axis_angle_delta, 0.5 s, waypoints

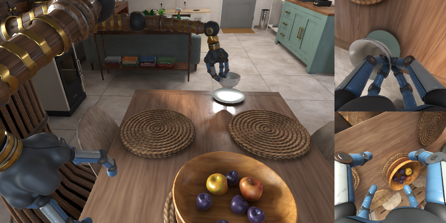R 520 -521 1082, 28 38 -88, 85 32 41, 131, tips 0 -75 178, 75 0 179, 0 75 179, -75 0 178. L 931 401 929, 24 -1 -97, -47 -88 -10, 2, tips 0 10 178, 12 -1 177, 1 -11 178, -10 1 177. Camera 746 -826 1484, -8 84 -54, 100 9 -2

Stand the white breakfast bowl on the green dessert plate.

right position: -0.1 0.1 0.0; rotation: -0.66 -0.65 -0.38 0.1; gripper: 13.1; thumb: 0.0 0.0 0.0; index: 0.0 0.0 0.0; middle: 0.0 0.0 0.0; ring: 0.0 0.0 0.0
left position: 1.3 1.9 -4.2; rotation: 0.62 -0.70 -0.35 10.1; gripper: 0.0; thumb: 0.0 -3.0 -2.3; index: -3.6 1.0 -2.8; middle: -0.5 3.9 -3.2; ring: 4.3 -0.3 -4.1
